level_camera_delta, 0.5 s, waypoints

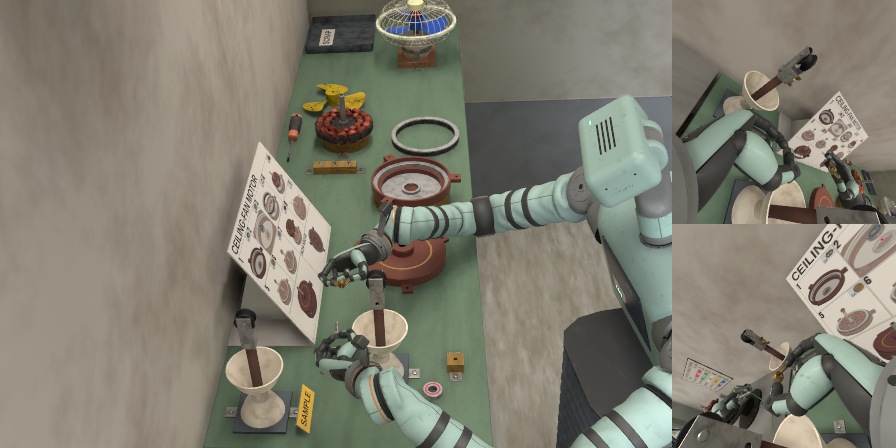R -70 1030 1201, -10 -5 -99, -97 25 8, 16, tips 14 20 90, 14 59 91, 5 38 52. L -80 1033 1071, 7 1 100, 86 -50 -5, 3, tips 15 -27 91, 15 -48 92, 5 -38 53. Base. Camera 1224, -5 60 80, 100 8 0

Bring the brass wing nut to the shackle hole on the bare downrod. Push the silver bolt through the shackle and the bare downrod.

R504498500500500500485t501508498i501492497m500500500 L503497500500500500497t501491495i502508495m500500500 B442510500
